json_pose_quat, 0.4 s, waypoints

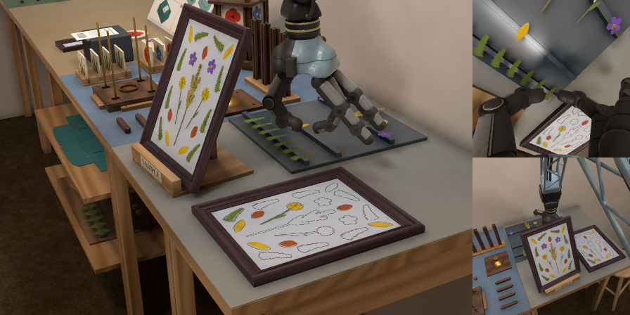R 759 9 59, 3 -5 -100, 67 -74 6, 20, tips 0 -23 158, 30 124 157, 0 20 160, -30 122 159. Camera 252 -1013 560, 30 85 -44, 93 -36 -4
{"arm": {"position": [0.759, 0.009, 0.059], "rotation": [0.029, 0.933, 0.357, 0.006], "gripper": 0.020, "thumb": [0.000, -0.023, 0.158], "index": [0.030, 0.124, 0.157], "middle": [0.000, 0.020, 0.160], "ring": [-0.030, 0.122, 0.159]}}

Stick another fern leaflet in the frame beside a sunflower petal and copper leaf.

{"arm": {"position": [0.737, 0.137, 0.054], "rotation": [0.054, 0.985, 0.162, 0.005], "thumb": [0.000, -0.023, 0.159], "index": [0.030, 0.125, 0.157], "ring": [-0.030, 0.125, 0.156]}}
